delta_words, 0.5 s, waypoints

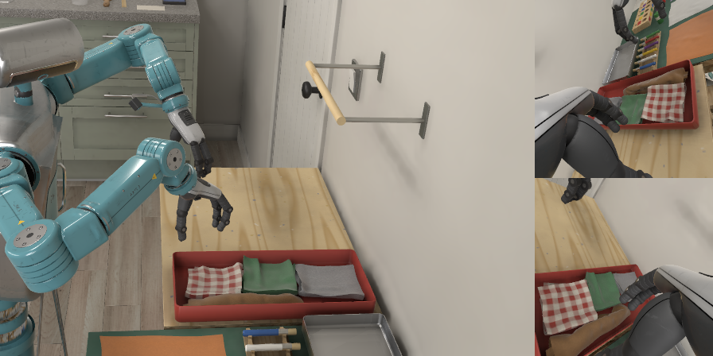R -76 802 1299, 0 100 0, 78 0 63, 70, tips 15 4 124, 21 89 126, 4 89 125. L -128 802 1569, 0 100 0, -75 0 66, 70, tips 15 -5 124, 21 -89 125, 4 -89 125. Base. Camera 1019, 3 46 89, 100 -8 0

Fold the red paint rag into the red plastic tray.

R left 9 up 6 near 3 cw 5 close 1t500501500i500500500m500500500 L left 1 up 6 away 22 ccw 4 open 1t500500500i500500500m500500500 B500500500
